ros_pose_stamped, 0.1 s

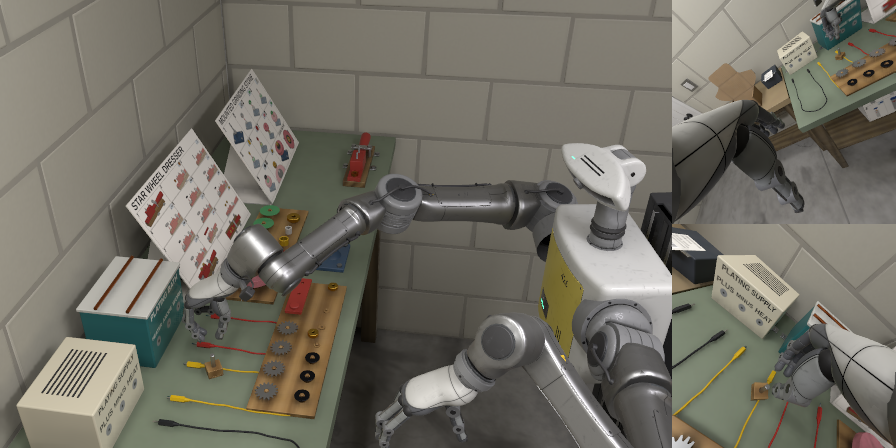R 853 60 114, -1 0 -100, 100 -9 -1, 18, tips 16 33 134, 26 68 135, 7 68 135, -11 43 71. L 461 404 201, 0 0 -100, -100 0 0, 104, tips 9 10 133, 25 -112 135, 7 -113 135, -11 -113 131. Base. Camera 610 1180 1083, -1 -85 -53, -100 2 0
right_pose: {position: {x: 0.8526, y: 0.0597, z: 0.1139}, orientation: {x: -0.739, y: -0.674, z: 0.006, w: 0.003}}
right_gripper: {position: 0.0183}
right_thumb: {thumb_x: 0.0157, thumb_y: 0.0332, thumb_z: 0.1344}
right_index: {index_x: 0.0261, index_y: 0.0677, index_z: 0.1354}
right_middle: {middle_x: 0.0068, middle_y: 0.0678, middle_z: 0.1353}
right_ring: {ring_x: -0.0112, ring_y: 0.0430, ring_z: 0.0712}
left_pose: {position: {x: 0.4614, y: 0.4041, z: 0.2008}, orientation: {x: 0.707, y: -0.707, z: 0.000, w: 0.002}}
left_gripper: {position: 0.1037}
left_thumb: {thumb_x: 0.0088, thumb_y: 0.0099, thumb_z: 0.1331}
left_index: {index_x: 0.0249, index_y: -0.1125, index_z: 0.1348}
left_middle: {middle_x: 0.0065, middle_y: -0.1125, middle_z: 0.1353}
left_ring: {ring_x: -0.0114, ring_y: -0.1133, ring_z: 0.1313}
base: {forward: 0.0000, left: 0.0000, turn_left: 0.000}

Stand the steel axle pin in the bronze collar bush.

right_pose: {position: {x: 0.8542, y: 0.0590, z: 0.0998}, orientation: {x: -0.739, y: -0.674, z: 0.002, w: 0.000}}
right_gripper: {position: 0.0180}
right_thumb: {thumb_x: 0.0155, thumb_y: 0.0334, thumb_z: 0.1344}
right_ring: {ring_x: -0.0112, ring_y: 0.0431, ring_z: 0.0712}
left_pose: {position: {x: 0.4614, y: 0.4024, z: 0.2016}, orientation: {x: 0.707, y: -0.707, z: 0.000, w: 0.001}}
base: {forward: 0.0000, left: 0.0001, turn_left: 0.000}
